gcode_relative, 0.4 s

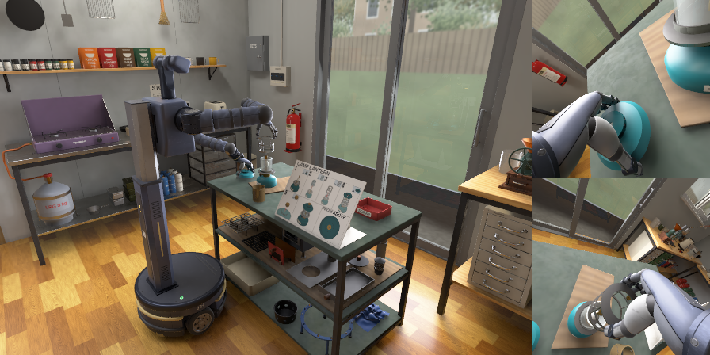R 572 -124 1052, 1 1 -100, 83 -56 0, 84, tips 15 -1 124, 21 99 126, 4 97 125, -13 95 122, -28 95 106. L 545 61 765, 0 0 -100, -100 -1 0, 96, tips 16 21 119, 21 -109 123, 4 -110 124, -12 -107 121, -28 -103 103. Base. Camera -606 -1650 1503, 57 74 -35, 79 -61 -1

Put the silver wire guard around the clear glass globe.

T1 G91 G1 X-0.7 Y-1.0 Z-73.4 A1.8 B-1.3 C0.0 S69.3
T2 M100 (thumb) -1.1 0.7 -0.3
